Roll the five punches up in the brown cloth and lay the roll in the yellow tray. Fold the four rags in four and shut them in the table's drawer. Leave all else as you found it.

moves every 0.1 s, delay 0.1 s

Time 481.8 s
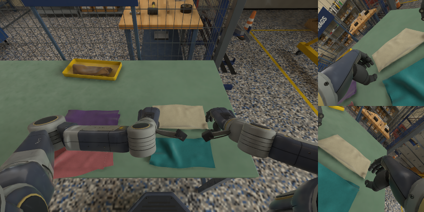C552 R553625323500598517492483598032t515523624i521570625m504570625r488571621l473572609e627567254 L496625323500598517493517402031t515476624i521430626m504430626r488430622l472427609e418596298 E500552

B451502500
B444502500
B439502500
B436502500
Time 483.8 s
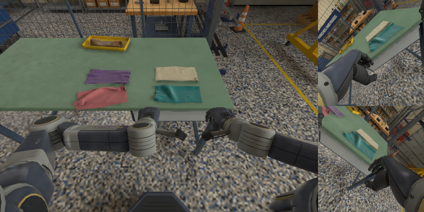C552 R553625324500598518492482598032t515523624i521570625m504570625r488571621l473572609e627567256 L496625324500598518493518402031t515476624i521430626m504430626r488430622l472427609e418596299 E500552

R499506500e500507502 L499507500e500507500
R499515500e500515501 L499514500e500515500
R499521500e500521500 L499521500e500520499
R500525499e499525499 L500525499e499522498
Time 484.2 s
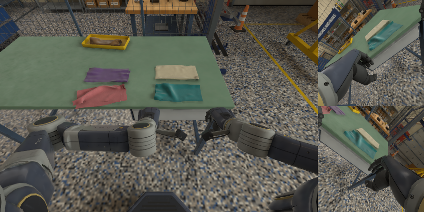C552 R553626324500598518492482598032t515523624i521570625m504570625r488571621l473572609e627568256 L496626324500598518493518402031t515476624i521430626m504430626r488430622l472427609e418597299 E500552

R500524498e500524500 L499524499e499522499
R499521499e500522501 L499521499e500521500
R499520499e500521501 L499520499e500521500
R499519499e500520501 L500519499e501521501
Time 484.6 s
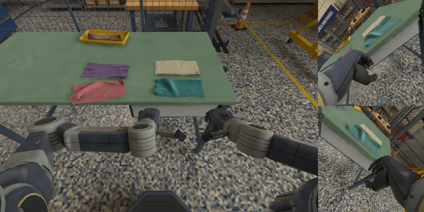C552 R553627324500598518492482598032t515523624i521570625m504570625r488571621l473572609e626568256 L496627324500598518493518402031t515476624i521430626m504430626r488430622l472427609e418597299 E500552

R499513499e501515502 L500513499e502518502
R499505499 L500505499e501509502
hold
hold
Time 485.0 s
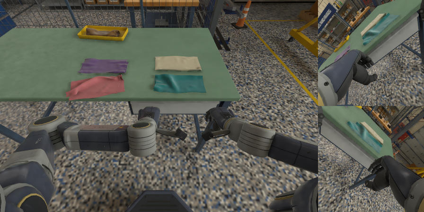C552 R553625324500598518492482598032t515523624i521570625m504570625r488571621l473572609e627567256 L496625324500598518493518402031t515476624i521430626m504430626r488430622l472427609e418596299 E500552

hold
hold
R496503504503500500500t500498500i500503500m500502500r500502500l500503500 L495498499500502500500
R492506509507501500500 L492496498499505500500
R489509513510502501500m500502500 L489493498499508500500
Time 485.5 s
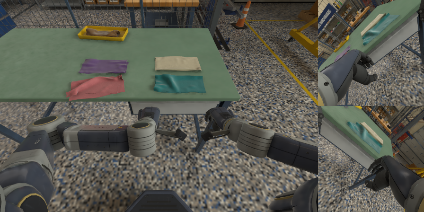C552 R552626326500598521492479598034t515522624i521571625m504571625r488572621l472574609e625572257 L495624324500598518491518402031t515476624i521430626m504430626r488430622l472427609e415596298 E500552

R488510516511502501500 L487492498499509501500
R486512519513502501500 L485491498499510501500
R484514522515502501500e482541505 L483490498499511500500
R483514522516502501500e480539504 L482489498499512500500
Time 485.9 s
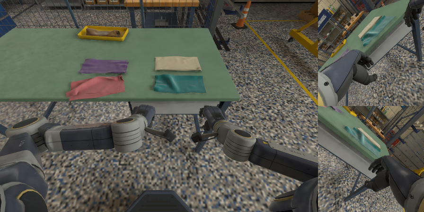C552 R546632336499591540496459591036t515521624i521573625m504573625r488573621l472575609e619589258 L488620324502599515475515404031t515476624i521430626m504430626r488430622l472427609e403591293 E500552

R483514521516502501500e478537502 L483489498498512501500
R486513517516502501500e479533497 L483489498498512501500
R489511511516502500500e482527494 L483490498498512501500
R492509504517501500500 L483489498499512500500e473481474
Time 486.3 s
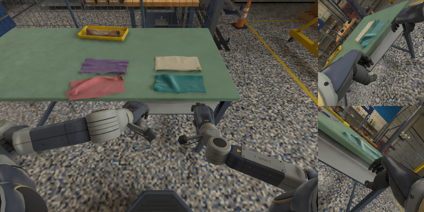C552 R541636344500581558499442581036t515521624i521573625m504573625r488573621l472575609e611603257 L482616323503599513459513409031t515476624i521430626m504430626r488430622l472427609e391584283 E500552

R494508500517500500500 L483489498499512500500
R495508498516500500500 L483489498498512501500
R495508498516500500500 L483490498498512501500
R495508499516499500500 L483490498498512500500
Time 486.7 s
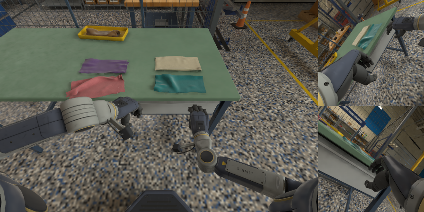C552 R538640345500565576500424565036t515521624i521573625m504573625r488573621l472575609e606609255 L475612322504599510443510418031t515476624i521430626m504430626r488430622l472427609e382576273 E500552

R495508499516499500500 L483490498498512500500
R495508499516500500500 L483489498499512501500
R495508499516500500500 L484489498499512501500e491487482
R495508499516500500500 L484489498498513501500
